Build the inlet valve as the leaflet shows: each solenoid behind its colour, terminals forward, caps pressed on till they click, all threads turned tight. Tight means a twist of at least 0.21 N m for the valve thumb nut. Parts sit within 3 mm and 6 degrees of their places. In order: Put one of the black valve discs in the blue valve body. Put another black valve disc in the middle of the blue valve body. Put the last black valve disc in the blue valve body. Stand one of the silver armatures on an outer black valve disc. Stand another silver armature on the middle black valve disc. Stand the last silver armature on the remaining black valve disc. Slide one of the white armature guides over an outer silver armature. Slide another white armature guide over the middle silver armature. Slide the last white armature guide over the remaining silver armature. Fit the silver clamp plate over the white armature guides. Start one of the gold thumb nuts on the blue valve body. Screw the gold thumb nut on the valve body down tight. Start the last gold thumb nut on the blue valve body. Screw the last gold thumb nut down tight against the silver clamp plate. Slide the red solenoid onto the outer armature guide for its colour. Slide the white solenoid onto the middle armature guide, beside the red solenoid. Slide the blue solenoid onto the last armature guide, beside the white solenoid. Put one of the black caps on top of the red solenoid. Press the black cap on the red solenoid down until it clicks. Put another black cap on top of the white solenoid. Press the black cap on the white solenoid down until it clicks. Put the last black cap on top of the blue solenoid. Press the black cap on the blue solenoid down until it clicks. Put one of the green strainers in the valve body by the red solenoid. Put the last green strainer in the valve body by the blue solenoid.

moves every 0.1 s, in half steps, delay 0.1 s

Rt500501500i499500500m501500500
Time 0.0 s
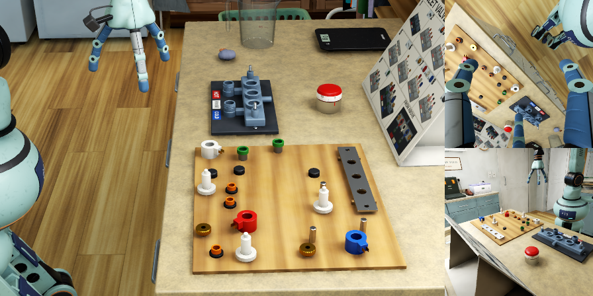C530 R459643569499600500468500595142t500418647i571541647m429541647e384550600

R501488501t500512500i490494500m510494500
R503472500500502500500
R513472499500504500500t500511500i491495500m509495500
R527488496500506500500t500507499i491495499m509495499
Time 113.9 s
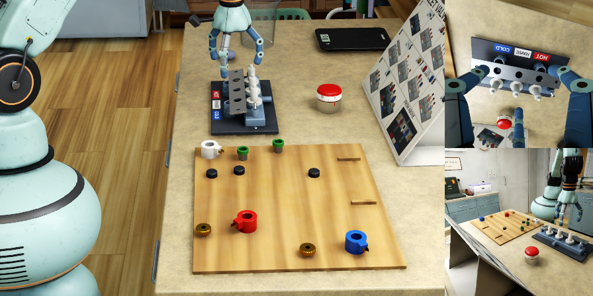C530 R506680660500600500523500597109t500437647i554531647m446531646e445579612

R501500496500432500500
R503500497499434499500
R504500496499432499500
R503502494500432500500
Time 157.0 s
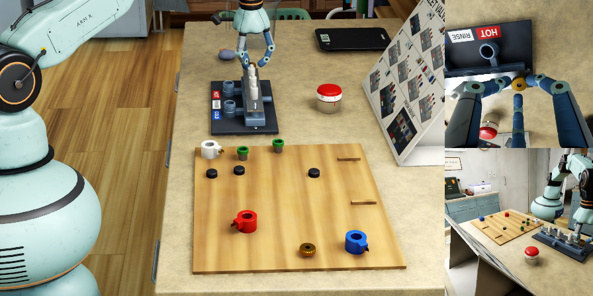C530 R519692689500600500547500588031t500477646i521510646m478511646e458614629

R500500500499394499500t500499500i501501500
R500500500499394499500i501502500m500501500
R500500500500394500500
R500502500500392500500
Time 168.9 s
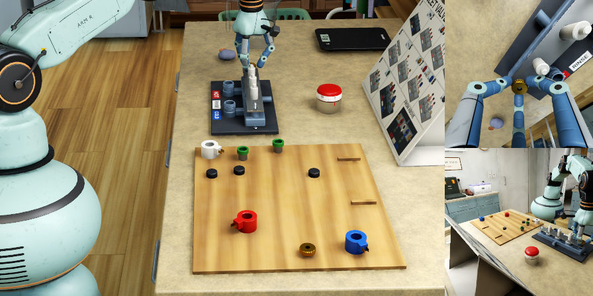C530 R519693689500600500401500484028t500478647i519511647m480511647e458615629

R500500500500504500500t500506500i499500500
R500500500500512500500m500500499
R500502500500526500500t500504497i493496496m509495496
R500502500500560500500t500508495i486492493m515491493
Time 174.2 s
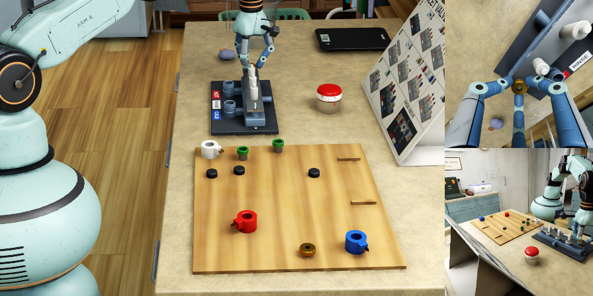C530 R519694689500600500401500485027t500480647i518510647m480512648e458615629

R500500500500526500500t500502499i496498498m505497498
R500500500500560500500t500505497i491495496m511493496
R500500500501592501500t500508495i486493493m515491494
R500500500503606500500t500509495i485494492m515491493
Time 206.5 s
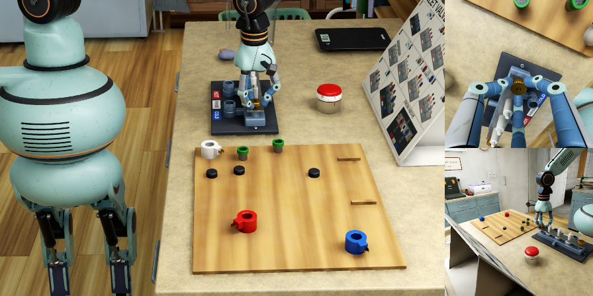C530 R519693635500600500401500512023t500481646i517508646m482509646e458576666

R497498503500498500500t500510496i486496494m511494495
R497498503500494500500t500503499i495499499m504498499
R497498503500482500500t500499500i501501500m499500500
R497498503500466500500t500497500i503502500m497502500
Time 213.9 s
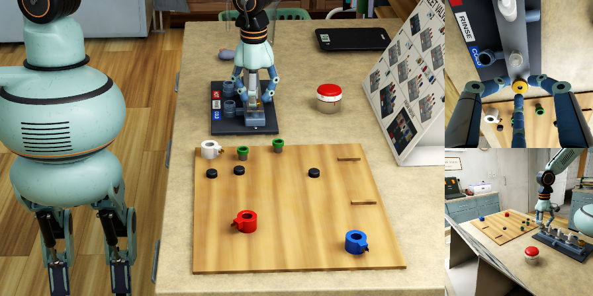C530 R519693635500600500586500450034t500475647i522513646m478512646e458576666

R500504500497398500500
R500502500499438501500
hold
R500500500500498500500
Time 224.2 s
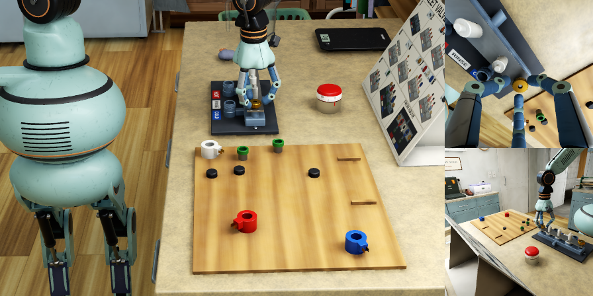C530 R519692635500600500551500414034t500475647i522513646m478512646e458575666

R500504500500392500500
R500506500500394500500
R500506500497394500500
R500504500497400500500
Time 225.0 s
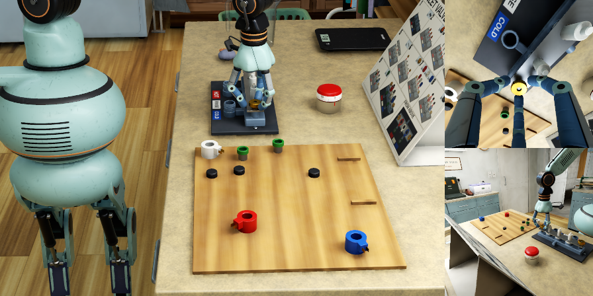C530 R519694635500600500599500516034t500475647i522513646m478512646e458576666

Rt500505500i497498500m504498500
hold
Rt500505500i497498500m504498500
R500500500500504500500t500505500i496498500m500501500
R500500500500512500500t500501500m499500500
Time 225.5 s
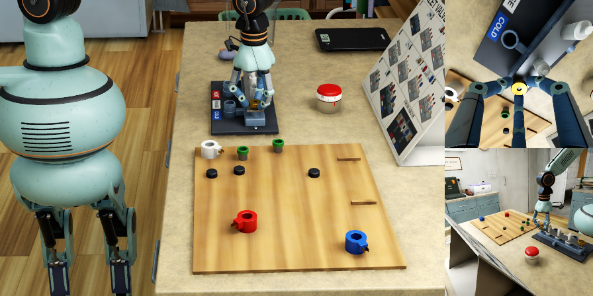C530 R519694635500600500599500515027t500479647i519511646m480511647e458576666

R500500500500526500500i496498501
R500500500500560500500t500505498i495497498m507496498
R500500500501592501500t500509496i491495495m511494495
R500500500503604500500t500507497i492496495m510494496
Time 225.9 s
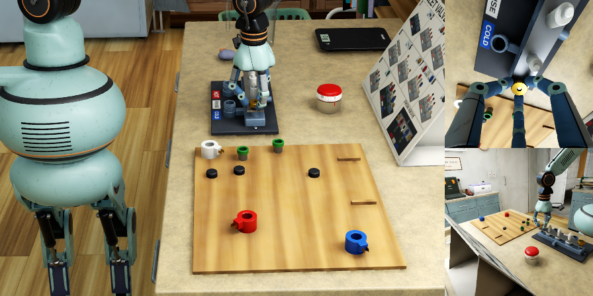C530 R519694635500600500598500482025t500481647i518509647m481512647e458576666

R500500500501610499500t500507497i490496495m510493495
R500500500500610500500t500508497i488495495m511492495
R500500500500608500500t500510495i486495493m512491494
R499500499500610500500t500511495i484494492m513490493
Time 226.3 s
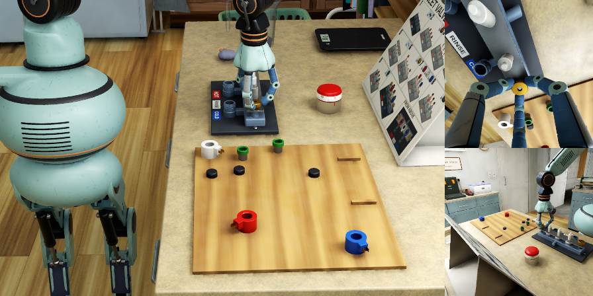C530 R519694635500600500554500416023t500482646i518509646m482511646e459576666

R499498499501610499500t500512494i483493491m514489492
R499498499501610499500
R499500499503610500500
R497500500501608501500
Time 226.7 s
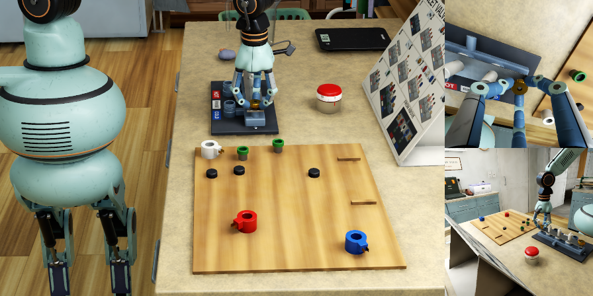C530 R520694635500600500474500403023t500482646i518509646m483511646e459576666

R496498499500610500500
R496498499500610500500
R496498501500610500500
R496500501501610501500i483495492m513491493
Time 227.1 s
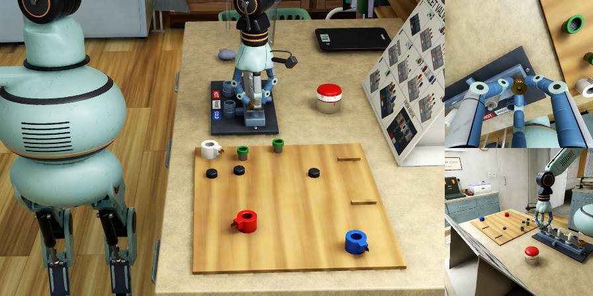C530 R520694635500600500411500454023t500481646i518508646m483510646e459576666

R496500501503602500500
R496498501500562500500
R496498501500522500500
hold
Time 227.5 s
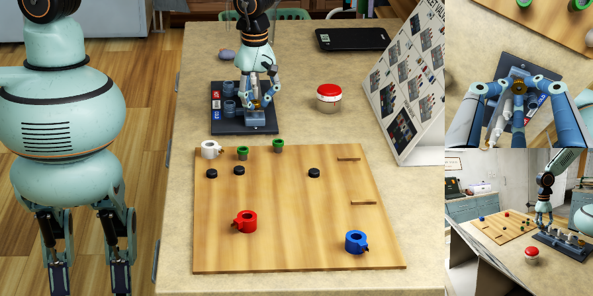C530 R520694635500600500401500511023t500481646i518508646m483509646e459576666

hold
Rt500510496i488497495m510493495
R496498501499496501500t500504499i496499499m504498499
R496498501499484501500t500499500i501501500m499501500
R497500503500466500500t500497500i503502500m497502500
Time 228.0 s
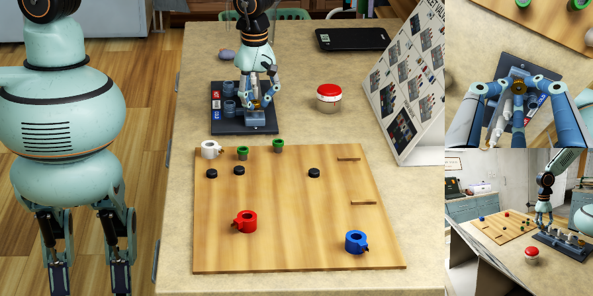C530 R520694635500600500400500510024t500480647i518508646m482509646e459576666

R497498503500434500500t500497499i503502499
R499496501499406501500t500498499i502501500
R500494500499392501500
R500494500500392500500t500499500
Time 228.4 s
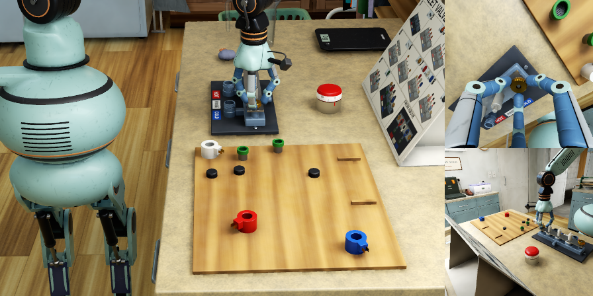C530 R519693635500600499410500455031t500477646i521510646m479511646e458576666

R500496500500394500500t500498500i500501500m499501500
R500498500500394500500
R500498500500392500500i500502500
R500500500500392500500
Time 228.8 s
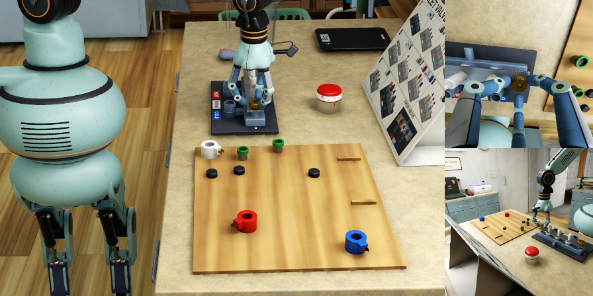C530 R519692635500600500471500404033t500475646i522511646m479512646e458576666

R500500500497392500500
R500500500497392500500
R500502500500392500500
R500504500500392500500
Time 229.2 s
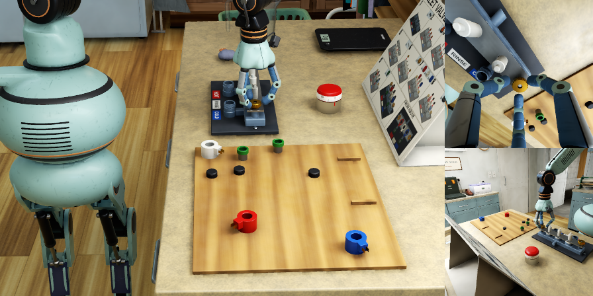C530 R519692635500600500551499414034t500475646i522512646m478512646e458575667

R501504499499394501500
R500504500499392501500
R500504500500392500500
R500504500500398500500
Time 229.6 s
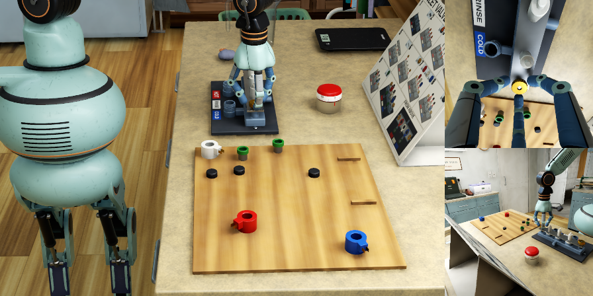C530 R519693635500600500598500478034t500475646i522512646m478512646e458576666

R500504500500438500500
R500502500500478500500
hold
hold
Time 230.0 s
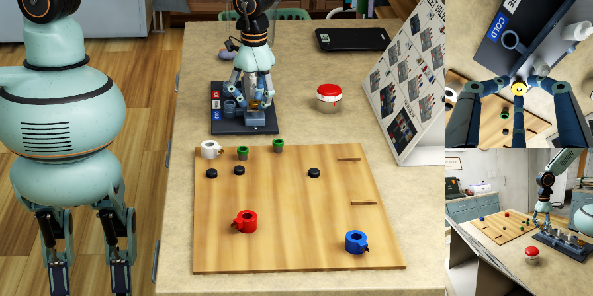C530 R519694635500600500599500516034t500475646i522512646m478512646e459576666

hold
Rt500504500i497498500m504498500
hold
Rt500504500i497498500
R500500500500504500500t500504500i496498500m499501500
R500500500500512500500t500504500
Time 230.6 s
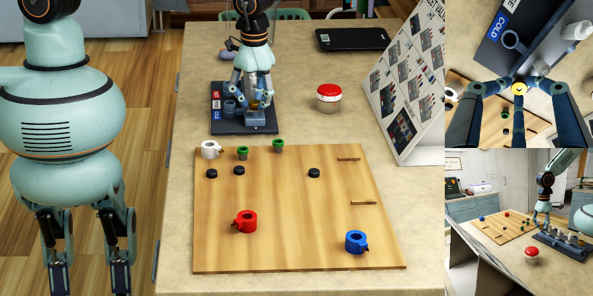C530 R519694635500600500599500515028t500479646i519511646m480511647e459576666

R500500500500526500500t500504500i500501500
R500500500500560500500t500502499i496498498m505497498
R500500500500592500500t500506497i490495495m511494496
R500500500500604500500t500510494i484491491m517490492
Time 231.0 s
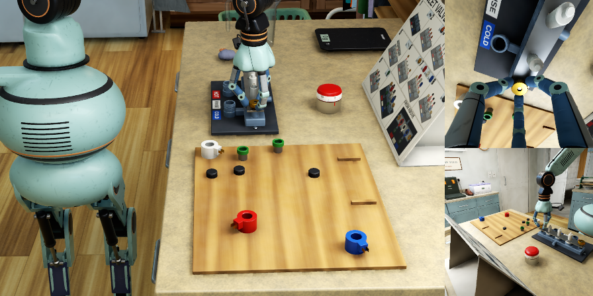C530 R519694635500600500598500482026t500481646i518510646m480512646e459576666

R500500500500610500500t500511494i483491491
R500500500501608499500
R500498500501610499500
R499498499501610499500t500510496i483493492
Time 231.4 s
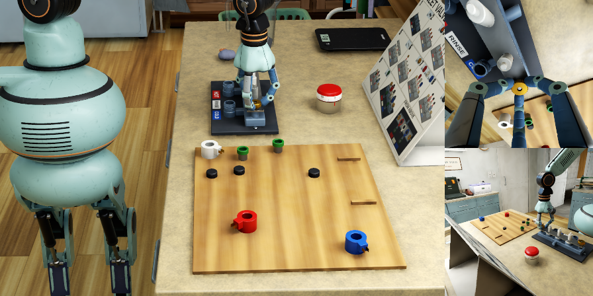C530 R519694635500600500553500415023t500482645i518509646m483511646e459576666

R499498499503608500500
R497498500501610501500
R497500500500610500500
R497500500500610500500
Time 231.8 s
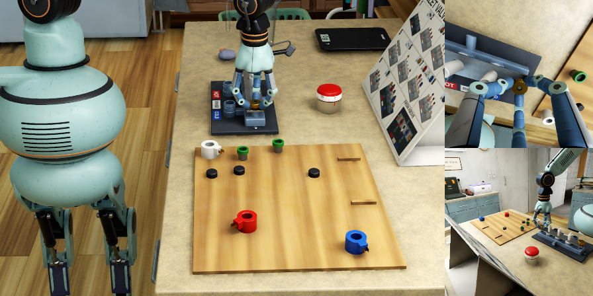C530 R519694635500600500474500404023t500481646i518508646m483510645e459576666

R497498500501608499500
R497500500503610500500t500511495m512492494
R497500500501608501500
R497498500501610501500
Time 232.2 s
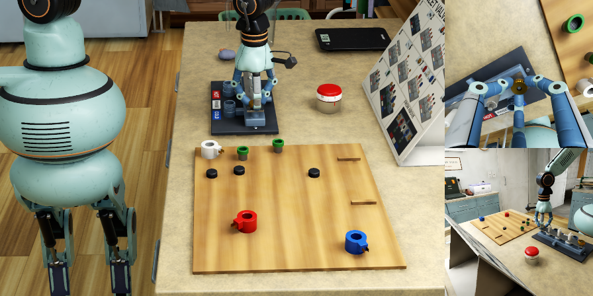C530 R520694635501600500411501454023t500481646i518508646m483510645e459576666

R496500501500602500500
R496500501500562500500
R496498501500524500500
hold
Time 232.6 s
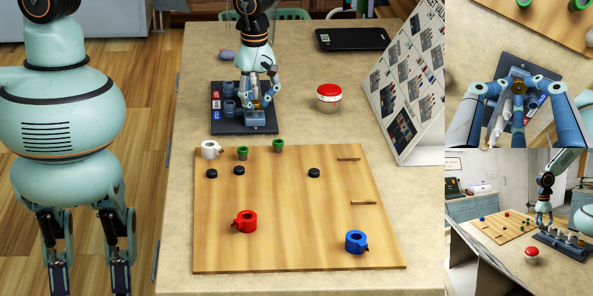C530 R520694635501600500401501512023t500480646i518508646m482509646e459576666

hold
Rt500510496i487496495m510495496
R497500503501494501500t500503499i496499499m504498499
R497500503500482500500t500499500i501501500m499501500
R497500503499466501500t500497500i502501500m497502500
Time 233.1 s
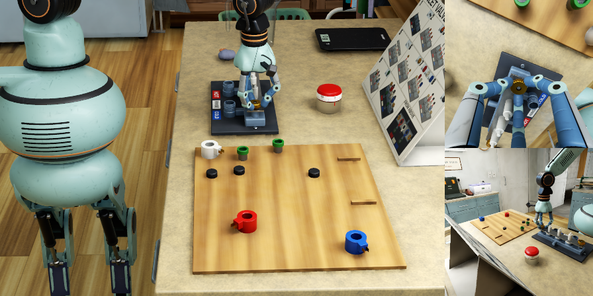C530 R519694635501600500401501511024t500480646i518508646m482509646e459576666

R499498501499434501500t500497500i503502500
R499496501500404500500
R500494500500394500500i501500499
R500494500500392500500
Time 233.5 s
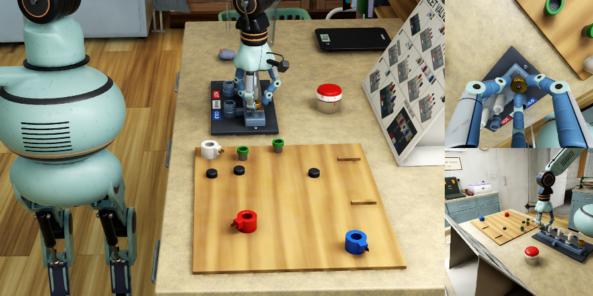C530 R519694635500600500406500465031t500476647i521510646m480511646e458576666

R500496500500392500500
R500496500499392499500
R500498500497392500500
R500500500499390501500
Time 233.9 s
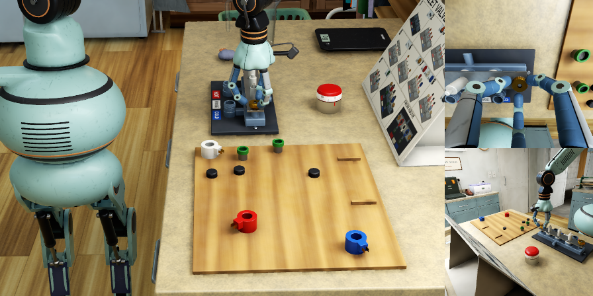C530 R519693635501600500461500408031t500476647i521510646m479511646e458576666

R500500500500390500500t500499500i500501501
R501500499500392500500
R500502500499392501500
R500504500499392501500i500501500m499501500
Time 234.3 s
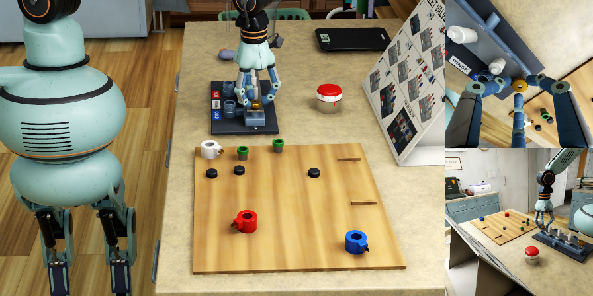C530 R519692635500600500541500409032t500476647i522511646m479511646e458576666

R500504500500392500500t500499500i500501500
R500504500500392500500i500502500
R500506500499394499500m499501501
R500506500499400499500
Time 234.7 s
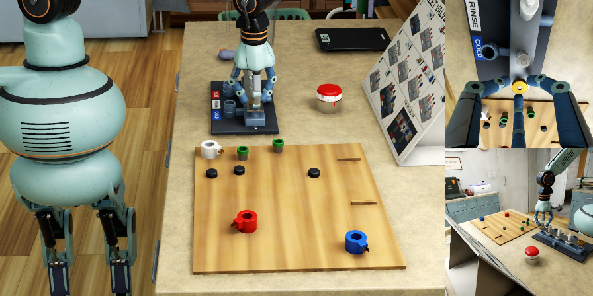C530 R519693635500600500595500468033t500475647i521512646m478512646e458576666

R500502500499438501500
hold
R500500500
hold
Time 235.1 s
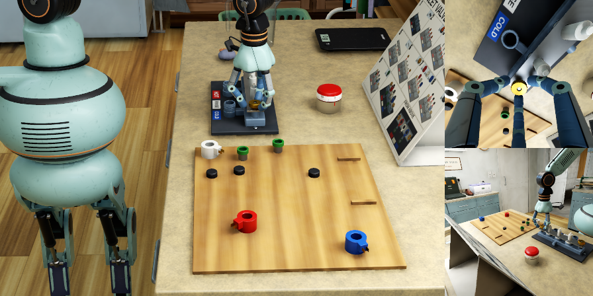C530 R519694635500600500599500516035t500475647i521513646m477512647e459576666

Rt500505500i496497500m505498500
hold
Rt500505500m505497500
Rt500505500i496498500m501500499
R500500500500504500500t500505500i499500500
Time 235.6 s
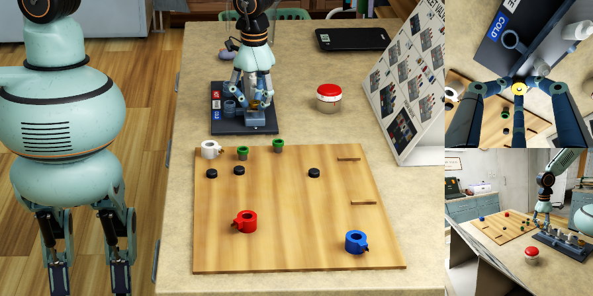C530 R519694635500600500599500516027t500479647i519511647m480511647e459576666

R500500500501512499500t500502499i497498499m505497498
R500500500501526499500t500506497i491495496m512493496
R500500500500560500500t500509495i487493493m515491493
R500500500501592501500m513491494
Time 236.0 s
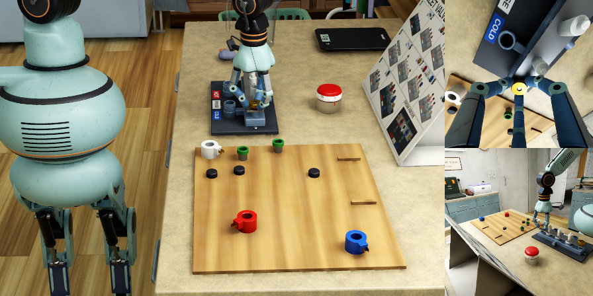C530 R519694635501600500600499506025t500481647i518510647m481511647e458576666

R499500501501606501500i486494494
R500500500500608500500t500510496i485494493m514490493
R500500500501610499500t500511495i483493492m515489492
R497500500501612499500i482493491m516488491
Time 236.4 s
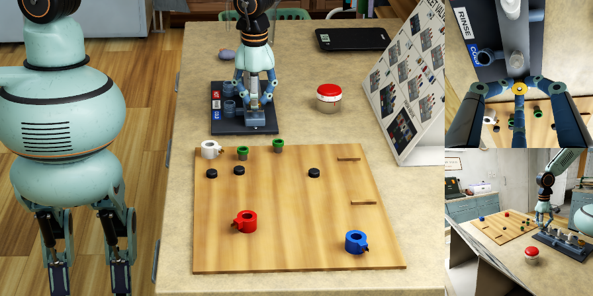C530 R519694635500600500577500437023t500482646i518509646m483511647e459577666

R497500500500608500500
R497500500501608501500
R497498500503608500500
R497500500501608499500
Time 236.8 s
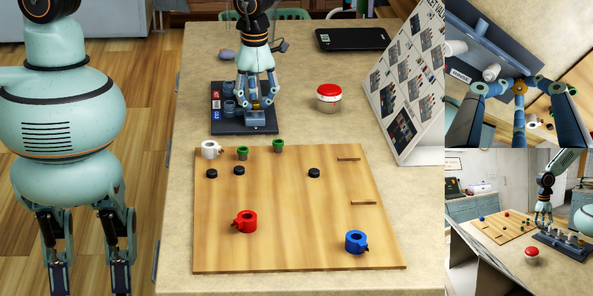C530 R519694635500600500504500400023t500482646i518509646m483511646e459576666

R497500500500608500500t500512494i481494491m514488492
R497498500501608501500
R497500500501608501500
R497500500500608500500
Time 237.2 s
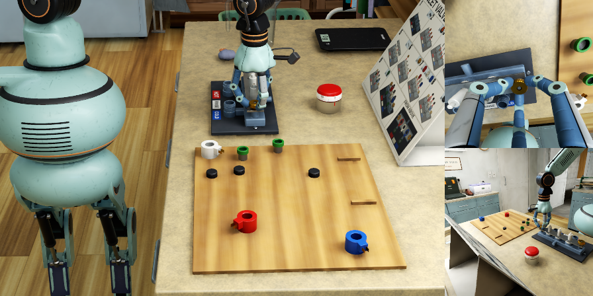C530 R520694635500600500429500429023t500481646i518509646m484510646e459577666

R496500501500610500500
R497500503500602500500
R499500501500564500500
hold
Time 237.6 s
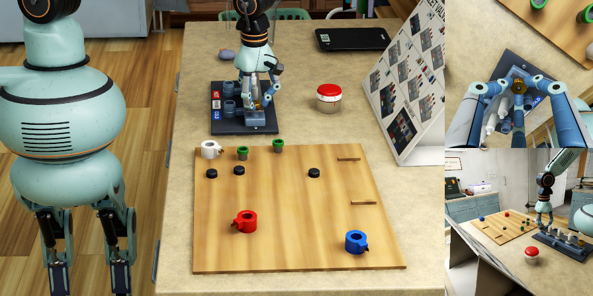C530 R519694635500600500400500502023t500480646i518508646m484510646e459576666

hold
Ri481496491m512488492
Rt500510496i486496494m509491495
Rt500504498i495499498m503497498
R497498500500496500500t500499500i501500500m499501500
R497500500500484500500t500497500i503502500m497502500
